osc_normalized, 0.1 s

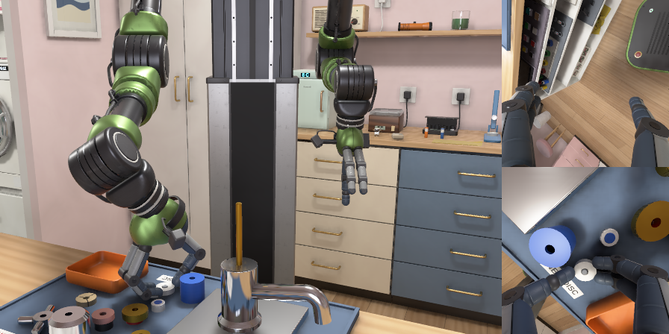R 562 -118 10, -3 3 -100, 60 -80 -4, 22, tips 0 -22 129, 12 17 131, -12 18 131. L 254 220 84, 44 0 -90, -90 0 -44, 126, tips 0 75 145, 12 -74 147, -12 -74 147. Base. Camera 1268 41 375, -97 -3 -22, -3 100 0

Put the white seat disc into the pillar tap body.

[-0.005, 0.004, 0.021, 0.000, 0.000, 0.000, 0.88, 0.000, 0.000, 0.000, 0.000, 0.000, 0.000, 0.000, 0.000, 0.000, 0.000, 0.000, 0.000, 0.000, 0.000, 0.000, -1.00, 0.000, 0.000, 0.000, 0.000, 0.000, 0.000, 0.000, 0.000, 0.000, 0.000, 0.000, 0.000]
